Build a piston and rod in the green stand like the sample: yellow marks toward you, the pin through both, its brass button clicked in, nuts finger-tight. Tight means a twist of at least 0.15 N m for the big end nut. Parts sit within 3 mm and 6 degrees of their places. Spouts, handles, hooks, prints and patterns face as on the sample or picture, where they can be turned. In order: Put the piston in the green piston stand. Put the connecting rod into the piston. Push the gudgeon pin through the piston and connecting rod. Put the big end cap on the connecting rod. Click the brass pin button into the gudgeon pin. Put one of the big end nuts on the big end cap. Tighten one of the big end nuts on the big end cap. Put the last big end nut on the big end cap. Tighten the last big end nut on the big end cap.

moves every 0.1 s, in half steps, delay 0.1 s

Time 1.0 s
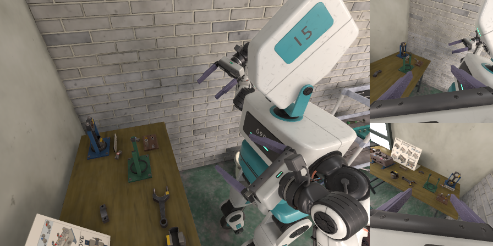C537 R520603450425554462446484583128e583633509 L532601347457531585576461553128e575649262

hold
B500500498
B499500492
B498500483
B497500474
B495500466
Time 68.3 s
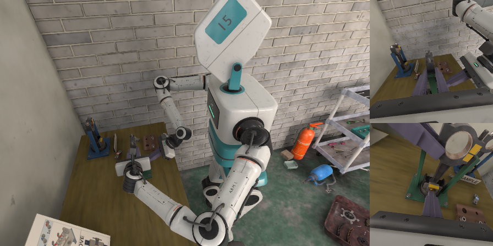C537 R442689415425565492473480594000e463612481 L434659407475535590596501527023e512630303

R463494497
hold
hold
R476496499
R492496503497502508528
R517498508
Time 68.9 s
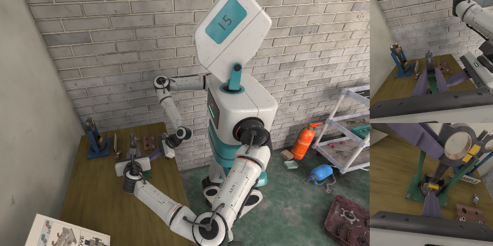C537 R442689415423564492474480595000e463613481 L434659407475535590597500526023e512630303

R540496513500500502500
R554490525505494493500e499486508
R547486536510486487500
R524490543515480480500
R504496542517478476500
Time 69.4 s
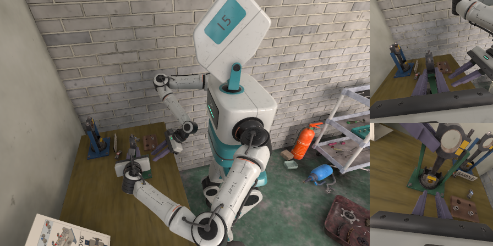C537 R452687423430570490464476590028e463608487 L434659407476535591597500526023e512630303

R495498539517476476500
R495500537517474476500
R495500535515474478500
R494500533515474478500
R494502533515474478500e523462549
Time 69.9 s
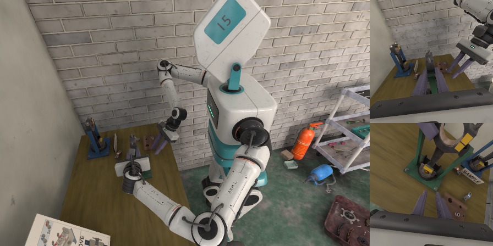C537 R450687433450586488438475574028e468597507 L434659407476535591597500526023e512630303

R494502531513472478500
R496500529513470478500
R496500527513470480500
R493498523513470480500
R493496523513470480500
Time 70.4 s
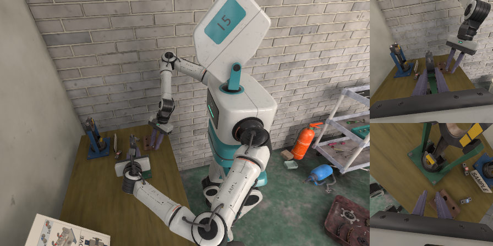C537 R449687440471595488416481551028e473590516 L434659407476535591597500526023e512630303

R493496523514468482500
R493496523514468482500
R493494523514468482500
R495494521512468482500
R494494519512472482500
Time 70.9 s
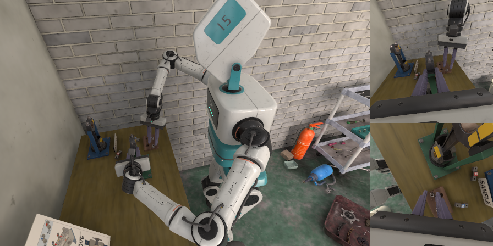C537 R447685447491599494403493522028e474590517 L434659407476535591597500526023e512630303

R494494517510474485500
R496496513507482491500
R497498508505490495500
hold
hold
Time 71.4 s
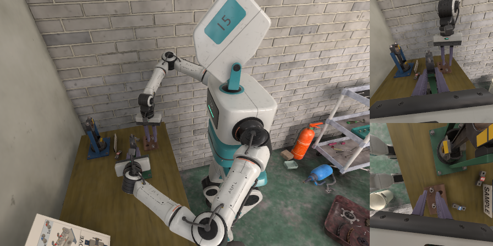C537 R446684449500600500400500508028e472591515 L434659407476535591597500526023e512630303

hold
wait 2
R500510500
R500520500
R500532500500502500500
R500540498500504500500e493512491
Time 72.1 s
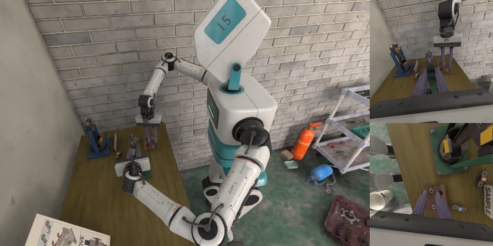C537 R446687449500600500400500508028e472593514 L434659407476535591597500526023e512630303

R500536498
R500526500
R500516500
R498508500
hold
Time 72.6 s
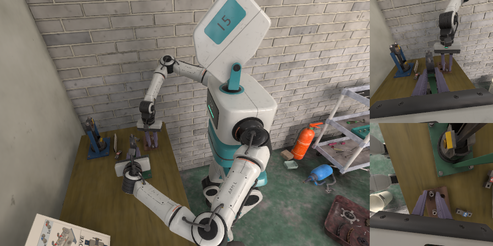C537 R446694449500600500400500510028e470595513 L434659407476535591597500526023e512630303

R500500500
R500500500500502500472
hold
hold
hold
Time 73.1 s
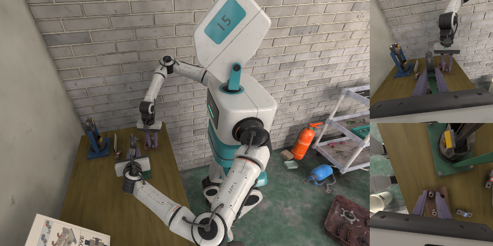C537 R446695449500600500401500511028e470595513 L434659407476535591597500526023e512630303

hold
hold
hold
hold
R500486500
R500468500500498502500
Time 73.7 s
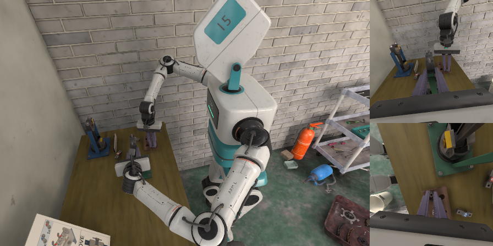C537 R446694449500600500401500511013e471595513 L434659407476535591597500526023e512630303

R499442494500494502500
R500424486500488502500
R501418474499478504500
R499422466499468506500e506462487
R499428462499464506500e506464483
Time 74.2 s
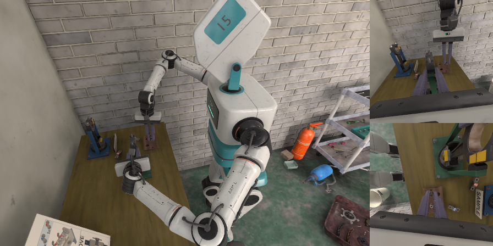C537 R446674444496600499400496494013e473586513 L434659407476535591597500526023e512630303

R499432460499462506500e504472483
R501434462497462506500e504476485
R499434464499464506500e506472487
R500434468499464506500
R502436469501462504500
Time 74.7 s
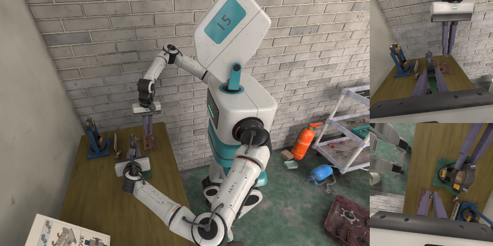C537 R446655434491599495409489460013e474578508 L434659407476535591597500526023e512630303

R502440473501462504500
R501442476501464504500
R501444480503464504500
R502446484503464504500
R500450482502462502500
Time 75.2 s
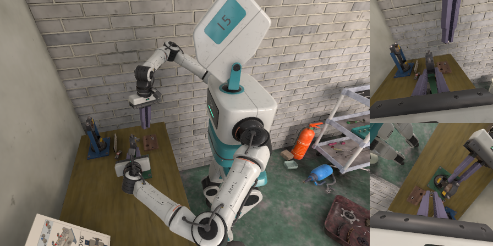C537 R446639427489599493429487430013e475574504 L434659407476535591597500526023e512630303

R497458480504462499500
R493468475506464499500
R488478469504464499500
R481492464504462497500e490502455
R477500461506462497500
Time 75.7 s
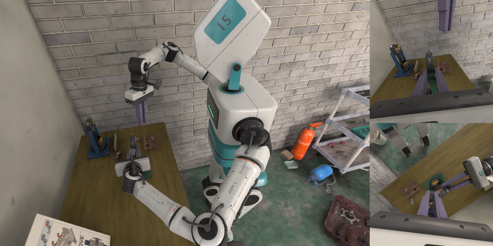C537 R444631420493600493459491409013e473573495 L434659407476535591597500526023e512630303

R474510455506464497500
R469518452505464495500
R467526452505464495500
R470534454506466497500
R478538469504478499500
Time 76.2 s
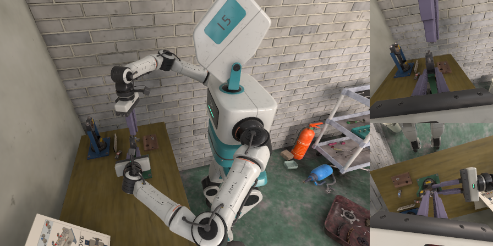C537 R436637407499600498491498400013e470580475 L434659407476535591597500526023e512630303

R488534483502488500500
R495522495
R498512500
hold
R500502500
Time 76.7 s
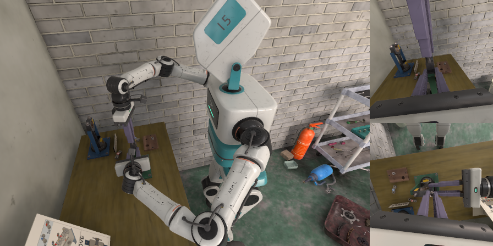C537 R434643405500600499497499400013e469583472 L434659407476535591597500526023e512630303

hold
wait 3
R500504500
R500508498
R500510500
R500510500
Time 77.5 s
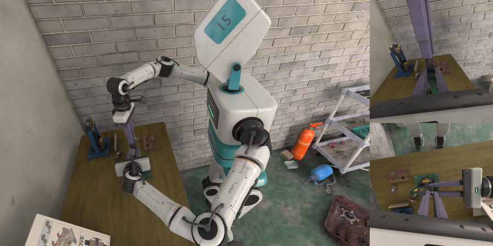C537 R434644405500600499497499400013e469584472 L434659407476535591597500526023e512630303

R500510500
R500508500
R500506500500500498500
hold
hold
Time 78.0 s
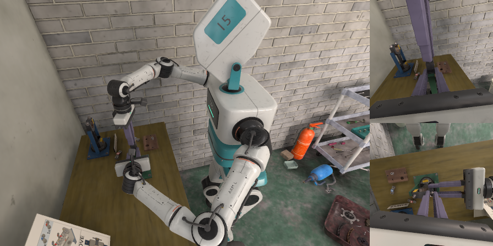C537 R434646405500600499496499400013e468585472 L434659407476535591597500526023e512630303

hold
R500500500500544500500
R500500500500586500500
R500500500500600500500e506484499
R500500500500602500500
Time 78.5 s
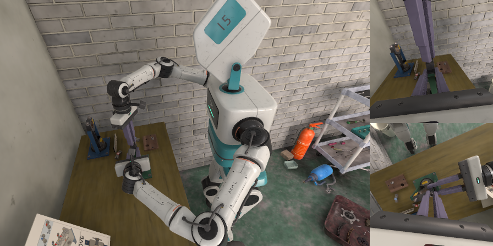C537 R434646405500600499456499410013e469583472 L434659407476535591597500526023e512630303

R500500500500602500500
R500500500500602500500
R500500500500602500500
R500500500500602500500e507482495
R500500500500602498500
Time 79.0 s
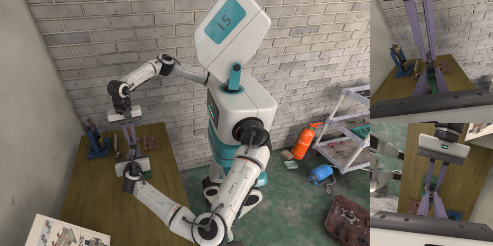C537 R434646405500600499401499485013e471579471 L434659407476535591597500526023e512630303

R500500500500602498500
R500500500500602500500
R500500500500602500500
R500500500500602498500e511482492
R500500502500602498500
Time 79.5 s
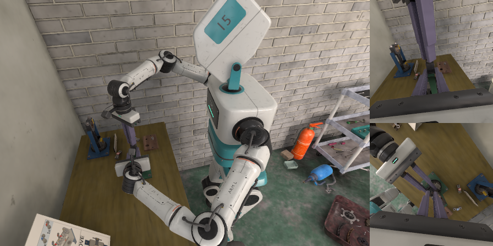C537 R434646405500600499432501573013e473575470 L434659407476535591597500526023e512630303

R502500500500602500500
R502500500502602500500
R500500500502602498500
R500500500500604498500
R500500502500604500500e515480490
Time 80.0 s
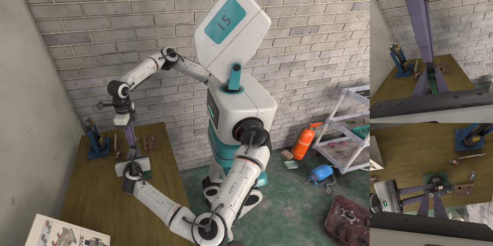C537 R434646405500600499522501598013e476571468 L434659407476535591597500526023e512630303

R502500502500602500500
R502500500500602498500
R500500500502602498500e505496491
R500500500502602498500
R500500500500596498510
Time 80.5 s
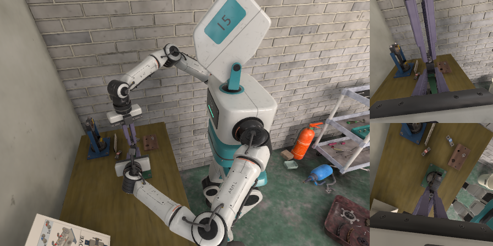C537 R434646405500600499593501537013e478568465 L434659407476535591597500526023e512630303

R502498500500564500509
R502498500500530500500
R502498500500510500500
hold
hold
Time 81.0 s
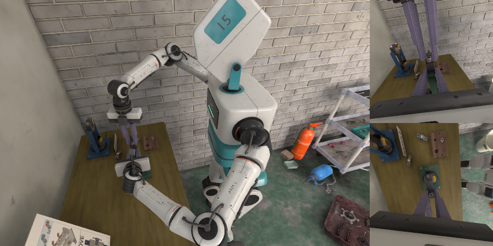C537 R434646405500600499600500496022e480566465 L434659407476535591597500526023e512630303

hold
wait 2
R500502500500456500500
R500502500500412500500
R498500500500396500500
R498498500500396502500
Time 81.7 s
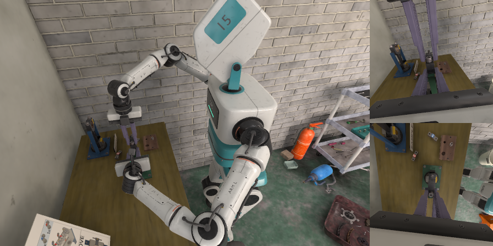C537 R434646405500600499592500538022e477569466 L434659407476535591597500526023e512630303

R500500500500396502500
R500500500500396500500
R500500500500396500500
R500500500498394502500
R500502500500394502500
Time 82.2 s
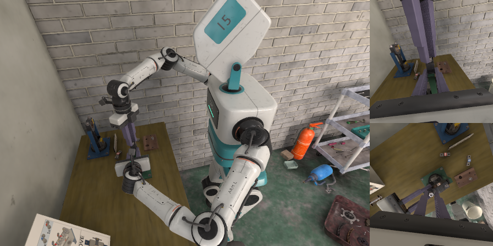C537 R434646405500600499519501598022e474574470 L434659407476535591597500526023e512630303

R498500500500396500500e494512503
R500500500500396500500
R500500500500396502500
R500500500500394502500
R500500500500394500500
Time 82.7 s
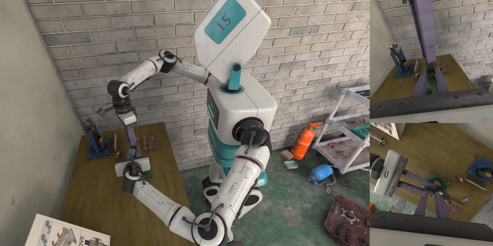C537 R434646405499600499428500569022e471578471 L434659407476535591597500526023e512630303

R498500500500396500500
R500500500500396500500
R500500500500396500500
R500500500500396500500e499508504
R500500500500394502500
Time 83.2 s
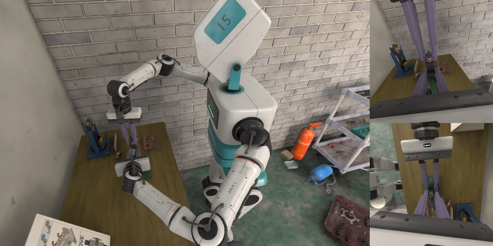C537 R434646405500600499403500477022e470582472 L434659407476535591597500526023e512630303

R500500498500394502500
R500502500500396500500
R500500500500396500500
R500500500500394500500
R502500500500394500500
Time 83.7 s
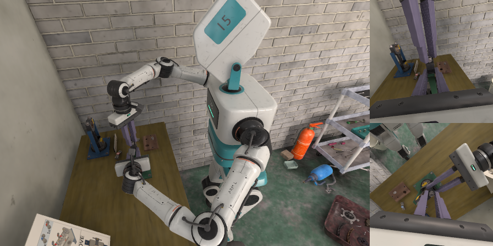C537 R434646405500600499467499406022e468586472 L434659407476535591597500526023e512630303

R500500500500396502500
R500500500500402502478
R502500500506434501500
R500500500510468503500
R500500498508488501500
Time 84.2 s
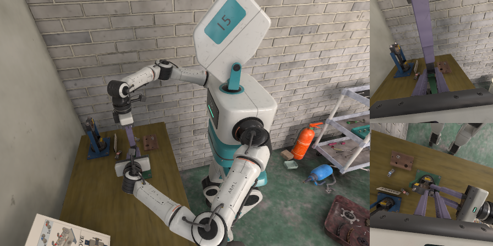C537 R434646405499600502544502410022e468587470 L434659407476535591597500526023e512630303

hold
hold
hold
hold
hold
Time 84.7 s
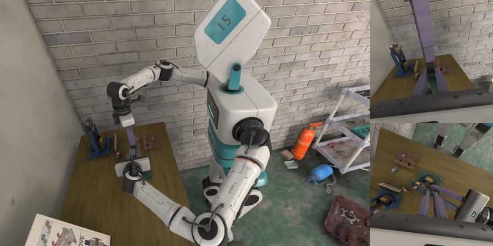C537 R434646405499600504547504412013e468587469 L434659407476534591597500526023e512630303

R500500500500544502500e504490499
R500500500499590504500
R500500500499604506500
R500500500499604504500
R500500500499604504500
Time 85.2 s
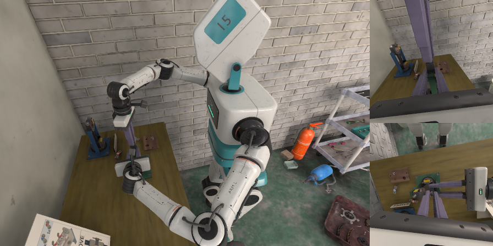C537 R434646405499600504476503403013e469585469 L434659407476535591597500526023e512630303

R500500500499604504500
R500500500499604504500e506484497
R500500500499606504500
R500500500499606506500
R500500500499604506500
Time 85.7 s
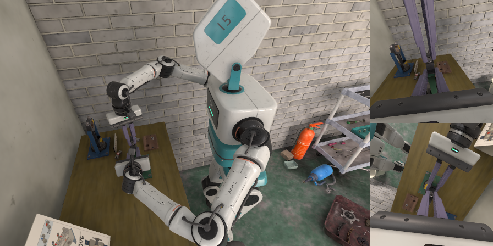C537 R434646405499600504406500467013e470582469 L434659407476535591597500526023e512630303

R500500500499604504500
R498500500499604504500
R500500500499604504500
R500500500499604506500e507482495
R500500500501604506500
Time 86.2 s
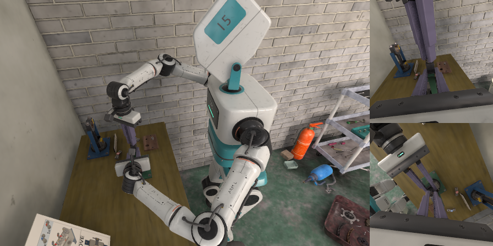C537 R434646405499600503421497561013e472579468 L434659407476535591597500526023e512630303

R500502500501606506500
R500502500499606504500
R500502502499604504500
R500502502501604504500e513480490
R500502500501604504500
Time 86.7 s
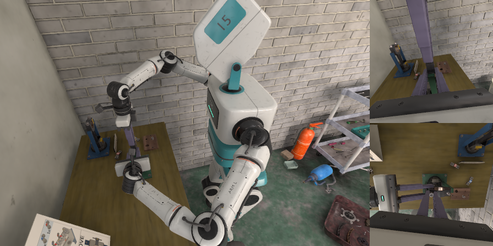C537 R434646405499600503508497600013e474574467 L434659407476535591597500526023e512630303

R500502500501604506500
R500502500501604506500
R502502500499606504500
R500502500499606504500
R500502500499604504500
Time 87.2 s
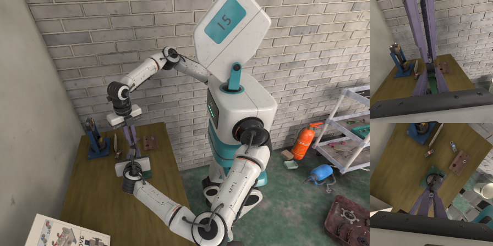C537 R434646405498600504588500547013e477570464 L434659407476535591597500526023e512630303

R500502500501598504510
R500502500500566502509
R500500500500532502500
R500500500
hold
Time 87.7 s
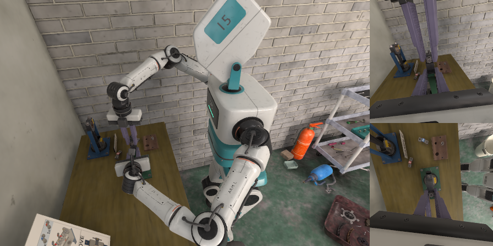C537 R434647405498600504600502497022e479569462 L434659407476535591597500526023e512630303

hold
hold
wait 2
R500500500500456498500
R500500500499412496500
R500500502501396496500e489512510
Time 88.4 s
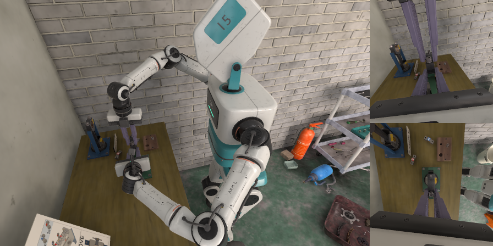C537 R434646405498600504595500530022e478570464 L434659407476535591597500526023e512630303

R498500502501396496500
R500500500501396496500
R500500500501396496500
R500500500501394496500
R500500500501394496500
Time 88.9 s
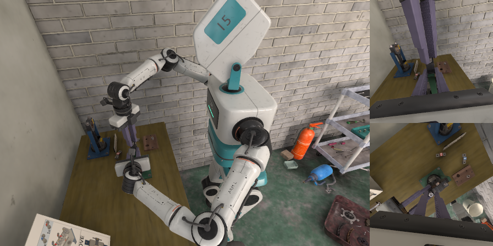C537 R434646405498600504527497596022e474574466 L434659407476535591597500526023e512630303

R500500498501396496500e492512503
R500500500501396496500
R498500500501396496500
R498500500501396494500
R500500500501396494500
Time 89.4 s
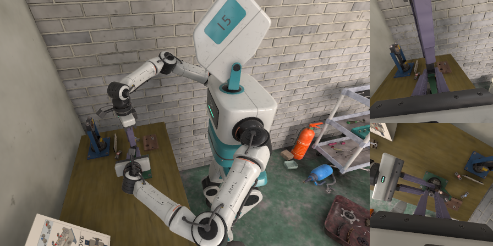C537 R434646405499600504434496575022e472578468 L434659407476535591597500526023e512630303

R500500500501394496500
R500502500501394496500e496508503
R500500498501396496500
R502500498501396496500
R502500500501394496500
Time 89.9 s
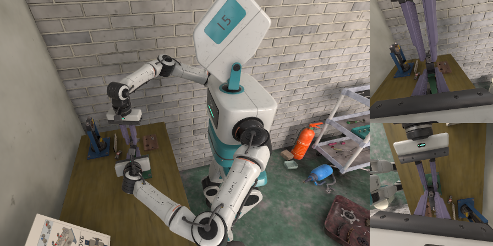C537 R434646405498600504401499485022e470581468 L434659407476535591597500526023e512630303

R500500500501394494500
R498500500501396496500
R500502500501396496500
R500500500501396496500
R500500500501396496500
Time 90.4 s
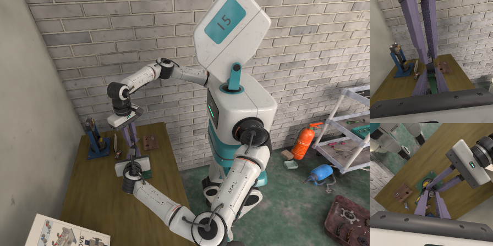C537 R434646405498600504459503409022e469585469 L434659407476535591597500526023e512630303

R500500500501394496500e498504500
R500500500501394496500
R500500500501402496478
R500500500501434496500
R500500500502470498500
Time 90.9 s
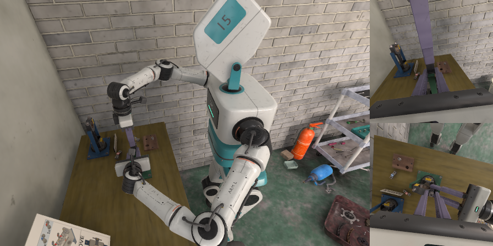C537 R434646405499600504543504410022e468587469 L434659407476535591597500526023e512630303

R502500500500490500500
hold
hold
hold
hold
R500500500500544502500
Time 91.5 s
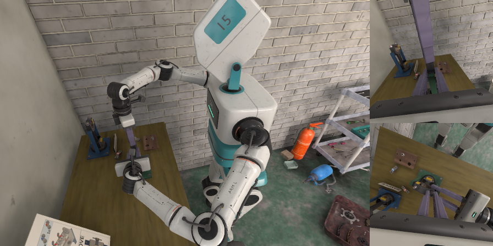C537 R434646405499600504547504412013e468587469 L434659407476535591597500526023e512630303

R500500500501588504500
R500500500499602504500
R500500500499604504500
R500500500499606504500e506484497
R500500500499604504500
